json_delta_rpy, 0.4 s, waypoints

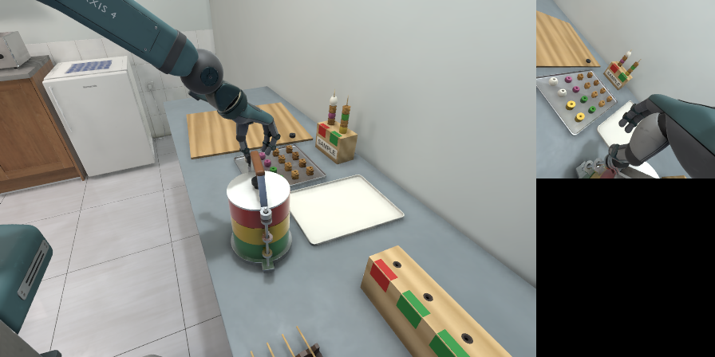R 242 -538 1044, 0 0 -100, 30 -96 0, 33, tips 17 23 124, 23 71 125, 6 71 125. Base. Camera -329 -410 1382, 78 -21 -58, -28 -96 -2

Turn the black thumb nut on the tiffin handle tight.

{"arm": {"position": {"x": -8.4, "y": -20.9, "z": 0.0}, "rotation": {"roll": 0.0, "pitch": 0.0, "yaw": 0.7}, "grip": 0.35, "thumb": {"thumb_x": -3.9, "thumb_y": 0.1, "thumb_z": 0.3}, "index": {"index_x": 0.0, "index_y": 0.1, "index_z": 0.0}, "middle": {"middle_x": 0.0, "middle_y": 0.4, "middle_z": -0.3}}, "base": {"forward": -0.1, "left": 0.0, "turn_left": 0.0}}
